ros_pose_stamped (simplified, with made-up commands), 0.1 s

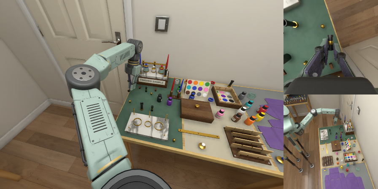R 819 -7 86, -16 14 -98, 65 76 0, 13. Base. Camera 238 -10 547, 73 -8 -68, -11 -99 0
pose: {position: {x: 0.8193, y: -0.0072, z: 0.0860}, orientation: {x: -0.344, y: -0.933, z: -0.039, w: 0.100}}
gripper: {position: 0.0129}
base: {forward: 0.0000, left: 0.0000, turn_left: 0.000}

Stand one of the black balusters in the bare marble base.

pose: {position: {x: 0.8075, y: -0.0053, z: 0.1000}, orientation: {x: -0.379, y: -0.924, z: -0.016, w: 0.038}}
gripper: {position: 0.0003}
base: {forward: 0.0000, left: 0.0001, turn_left: 0.000}
